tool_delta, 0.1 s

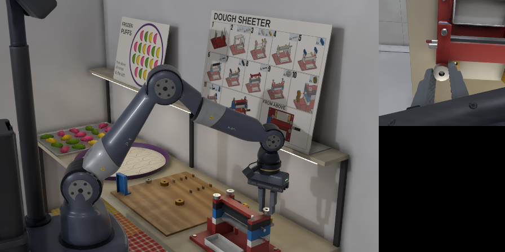R 229 703 1388, 0 100 0, -82 0 57, 23. Base. Camera 1669, 0 31 95, 100 0 0

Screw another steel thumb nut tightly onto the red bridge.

R500501502500500558494 B500500500
